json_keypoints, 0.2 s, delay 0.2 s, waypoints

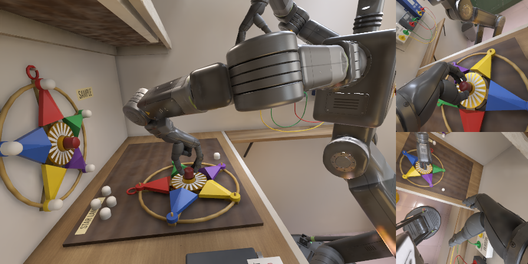R 270 155 1271, -33 -24 -91, 78 48 -40, 96, tips 15 -12 123, 21 106 124, 4 106 125, -13 107 122, -28 104 102. L 275 504 931, 0 0 -100, 27 96 0, 24, tips 15 -27 124, 25 -66 125, 6 -66 125, -10 -43 56, -22 -41 51. Base. Camera -117 823 1211, 69 -65 -31, -69 -72 -4
{"right": {"points": [309.6, 183.9, 1380.7, 225.2, 127.2, 1294.5, 315.4, 183.1, 1247.6], "thumb": [15.0, -12.0, 123.1], "index": [21.1, 105.6, 124.2], "middle": [4.0, 106.3, 125.3], "ring": [-12.5, 106.7, 121.6], "little": [-28.1, 104.4, 102.2]}, "left": {"points": [275.5, 503.6, 1050.7, 280.8, 524.7, 930.7, 269.2, 482.6, 930.8], "thumb": [15.3, -27.4, 124.1], "index": [24.5, -66.1, 125.4], "middle": [5.8, -66.2, 124.7], "ring": [-10.2, -42.9, 55.6], "little": [-21.9, -41.5, 50.6]}, "base": [0.0, 0.0, 0.000]}

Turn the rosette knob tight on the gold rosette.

{"right": {"points": [309.3, 183.3, 1381.0, 225.0, 127.0, 1294.5, 315.2, 183.0, 1247.8]}, "left": {"points": [275.7, 503.6, 1051.6, 265.2, 530.5, 931.6, 285.0, 476.2, 931.7], "thumb": [15.2, -20.2, 124.2], "index": [24.2, -73.3, 125.4], "middle": [5.7, -72.2, 124.7], "ring": [-10.2, -40.9, 59.6], "little": [-21.4, -39.9, 55.2]}, "base": [0.0, -0.1, 0.000]}
